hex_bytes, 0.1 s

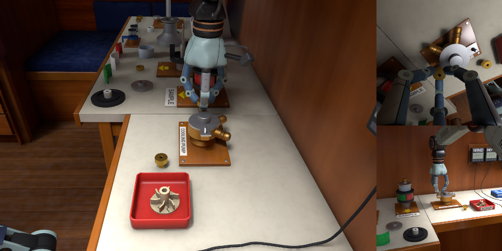R 41 316 569, -1 100 -1, -87 -1 -49, 20, tips 0 -18 146, 15 9 146, -16 9 146. Camera 410, 1 56 83, 100 -2 0

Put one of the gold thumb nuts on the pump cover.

8008008007FF800812F75800800800800800800800800800
